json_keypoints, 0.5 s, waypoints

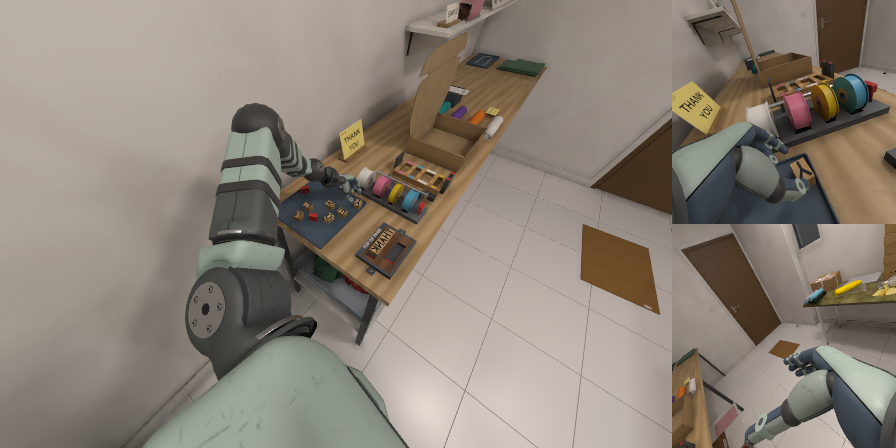R 460 -226 385, 68 65 -33, 61 -76 -24, 81, tips 13 -10 103, 18 89 104, 3 90 105, -11 90 102. L 533 454 49, 18 -52 -84, -94 -34 1, 25, tips 13 -13 105, 12 -66 105, 5 -36 62, -8 -34 55. Base. Head 49 51. Camera 102 58 622, 40 47 -78, 76 -65 0
{"right": {"points": [377.9, -304.2, 424.7, 428.9, -187.7, 397.4, 490.2, -263.6, 372.9], "thumb": [12.5, -10.3, 103.3], "index": [17.8, 89.0, 104.3], "middle": [3.3, 89.6, 105.3], "ring": [-10.6, 89.9, 102.2]}, "left": {"points": [512.3, 516.5, 149.1, 512.0, 446.5, 49.0, 554.7, 461.7, 48.5], "thumb": [12.7, -13.1, 104.6], "index": [12.3, -65.6, 105.1], "middle": [4.9, -36.5, 62.4], "ring": [-8.5, -33.7, 55.3]}, "base": [0.0, 0.0, 0.000], "head": [0.864, 0.898]}

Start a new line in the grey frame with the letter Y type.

{"right": {"points": [377.9, -304.1, 424.5, 429.0, -187.5, 397.4, 490.2, -263.4, 372.9]}, "left": {"points": [514.4, 510.0, 126.9, 519.9, 441.8, 26.9, 551.9, 453.5, 26.5], "thumb": [12.7, -22.6, 103.7], "index": [13.5, -56.7, 104.2], "middle": [4.8, -36.6, 61.7], "ring": [-8.8, -33.7, 55.0]}, "base": [0.1, -0.1, 0.000]}
